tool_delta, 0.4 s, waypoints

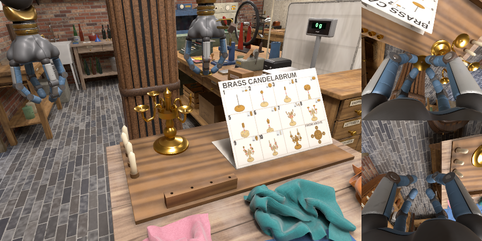R -432 230 688, 0 100 0, 81 0 -58, 40, tips 0 -30 179, 30 0 179, 0 30 179, -30 0 179. L 83 207 842, 0 100 0, -6 0 -100, 33, tips 0 26 177, 28 0 178, 0 -26 177, -28 2 177. Base. Camera 515, -2 44 90, 100 4 0

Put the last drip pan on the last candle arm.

R500500500500500500501i500500500m500500500r500500500 L433476533500500518486t500495498i487500494m500511495r511499494 B500500500
